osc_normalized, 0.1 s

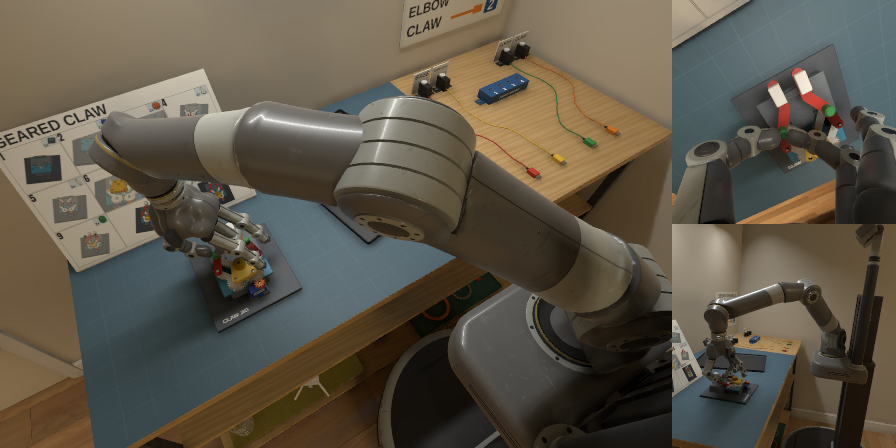R 519 452 869, -4 -10 -99, -49 -86 11, 6, tips 0 -16 158, 30 95 176, 0 13 161, -30 94 176. Base. Camera 53 415 1474, 53 -27 -80, -50 -87 -4

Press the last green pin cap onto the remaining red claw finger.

[0.000, 0.000, 0.000, 0.000, 0.000, 0.000, 0.82, 0.000, 0.000, 0.000, 0.000, 0.013, -0.007, 0.000, 0.011, -0.001, 0.000, 0.012, -0.006, 0.000, 0.000, 0.000]
